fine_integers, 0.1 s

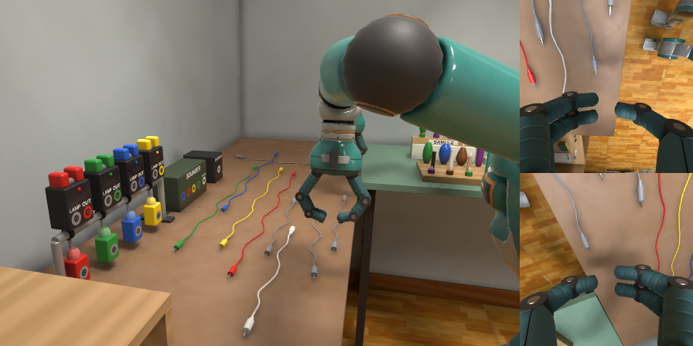R 507 -280 122, 18 -21 -96, 97 -10 20, 19, tips 0 -19 129, 12 17 130, -12 17 130. L 433 178 121, -1 14 -99, -99 -12 -1, 19, tips 0 18 130, 12 -17 130, -12 -17 130. Base. Camera 298 852 414, 36 -89 -29, -93 -37 0
50722,-27967,12208,21380,18985,-74,1867,0,-1857,12948,1151,1720,13042,-1151,1720,13042,43319,17772,12075,-22710,20174,1556,1854,0,1849,12955,1151,-1715,13035,-1151,-1715,13034,0,0,0

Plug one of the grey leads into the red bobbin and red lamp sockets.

50031,-27984,12194,20856,20365,-678,1868,0,-1836,12951,1152,1744,13066,-1152,1744,13066,43342,17764,12055,-22713,20173,1563,1851,0,1827,12966,1152,-1737,13059,-1152,-1737,13059,-2,-1,0
